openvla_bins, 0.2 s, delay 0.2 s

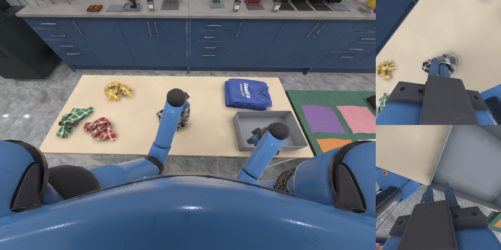R 374 87 734, 0 28 96, 83 -54 16, 30. L -29 -135 718, 7 -12 99, 61 79 5, 6. Base. Head 0 62. Camera 850, 0 -47 -88

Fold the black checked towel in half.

134 129 128 128 126 121 82 147 137 147 115 135 126 10 128 128 128 128 128
